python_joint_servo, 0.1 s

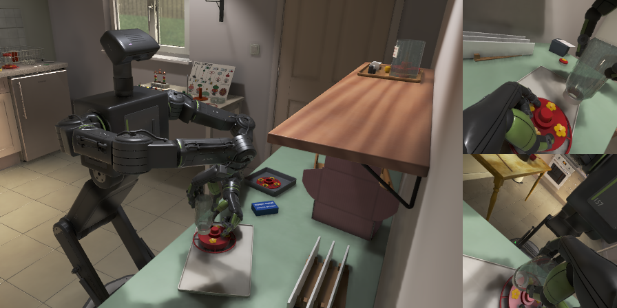R joints 98 16 -101 77 128 -108 -128, 416 -82 171, 0 -1 -100, -98 -19 0, 47, tips 16 17 124, 21 79 126, 4 80 126, -12 72 122, -27 74 109. L joints 64 46 -97 111 -143 15 -86, 416 -9 46, -23 -75 -62, -96 29 1, 36, tips 15 -12 124, 15 -82 125, 6 -43 74, -10 -42 65, -22 -40 58. Torso joints 415. Base. Camera 945 -851 741, -46 80 -39, 86 51 4
right.servo_j([1.719, 0.283, -1.756, 1.345, 2.231, -1.886, -2.235])
right.gripper.move(0.047)
right.move_thumb(0.016, 0.017, 0.124)
right.move_index(0.021, 0.079, 0.126)
right.move_middle(0.004, 0.080, 0.126)
right.move_ring(-0.012, 0.072, 0.122)
right.move_little(-0.027, 0.074, 0.109)
left.servo_j([1.120, 0.797, -1.695, 1.939, -2.500, 0.261, -1.498])
left.gripper.move(0.036)
left.move_thumb(0.015, -0.012, 0.124)
left.move_index(0.015, -0.082, 0.125)
left.move_middle(0.006, -0.043, 0.074)
left.move_ring(-0.010, -0.042, 0.065)
left.move_little(-0.022, -0.040, 0.058)
torso.move(0.415)
base.move(0.000, 0.000, 0.000)

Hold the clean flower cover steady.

right.servo_j([1.745, 0.146, -1.806, 1.257, 2.241, -1.894, -2.355])
right.gripper.move(0.032)
right.move_thumb(0.018, 0.057, 0.110)
right.move_index(0.021, 0.054, 0.120)
right.move_middle(0.006, 0.062, 0.121)
right.move_ring(-0.011, 0.072, 0.122)
left.servo_j([1.096, 0.793, -1.686, 1.926, -2.519, 0.254, -1.499])
left.move_ring(-0.010, -0.041, 0.065)
left.move_little(-0.021, -0.040, 0.059)
